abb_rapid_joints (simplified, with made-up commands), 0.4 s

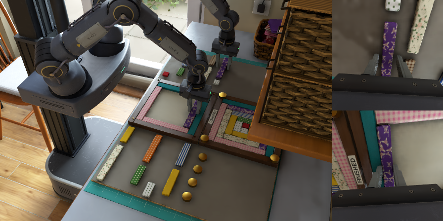R joints -29 61 -18 80 -5 47 113, 529 -30 785, 0 0 -100, -100 0 0, 24. L joints 14 52 5 78 -31 50 -81, 558 297 774, 0 0 -100, -100 0 0, 40. Torso joints 470. Camera 785 -949 1716, -27 66 -70, 93 37 -1
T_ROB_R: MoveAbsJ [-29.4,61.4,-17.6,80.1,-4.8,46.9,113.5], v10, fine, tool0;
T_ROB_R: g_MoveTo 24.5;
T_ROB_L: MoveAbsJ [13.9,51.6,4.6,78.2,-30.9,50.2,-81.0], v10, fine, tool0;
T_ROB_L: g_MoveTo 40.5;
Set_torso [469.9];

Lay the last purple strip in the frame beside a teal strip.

T_ROB_R: MoveAbsJ [-29.4,61.3,-17.6,80.2,-4.9,46.6,113.4], v10, fine, tool0;
T_ROB_R: g_MoveTo 40.5;
T_ROB_L: MoveAbsJ [13.9,51.5,4.6,78.3,-30.9,50.2,-81.0], v10, fine, tool0;
T_ROB_L: g_MoveTo 0.5;
